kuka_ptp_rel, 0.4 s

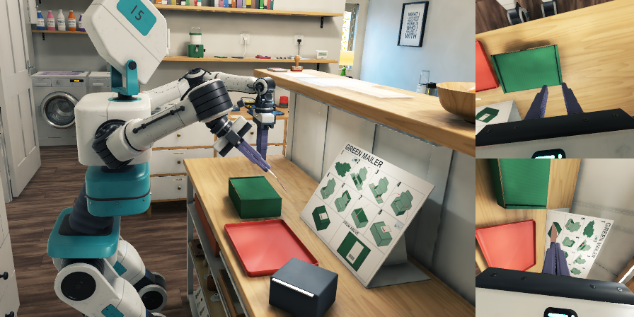R joints 124 33 -108 130 67 -91 11, 488 -161 1006, 72 -22 -66, 67 -1 74, 0. L joints 112 16 -106 67 -67 90 46, 549 101 962, 0 0 -100, 2 100 0, 36. Torso joints 280. Base. Camera 132 -1316 1400, 22 93 -29, 98 -22 3

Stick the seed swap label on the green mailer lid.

R: PTP_REL {A1 -3.72, A2 -22.06, A3 3.06, A4 -9.76, A5 -0.05, A6 -6.05, A7 12.28}
R: GRIP(0.2)
